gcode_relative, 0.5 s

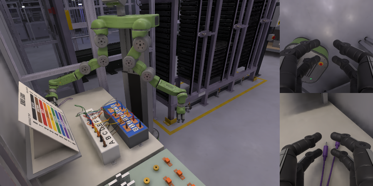R 584 -391 879, 70 55 -46, 62 -79 0, 16, tips 19 -16 147, 18 16 147, -18 16 147, -18 -16 147. L 4 489 670, 0 1 -100, 89 46 0, 24, tips 18 20 146, 18 -20 147, -18 -20 147, -18 20 147. Base. Camera 1123 811 1586, -74 -47 -49, -51 86 -6

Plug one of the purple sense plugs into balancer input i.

T1 G91 G1 X-4.1 Y2.9 Z0.6 A0.9 B-1.3 C-4.7 S15.7
T2 G91 G1 X-0.2 Y0.3 Z-0.2 A0.0 B0.0 C0.0 S23.3
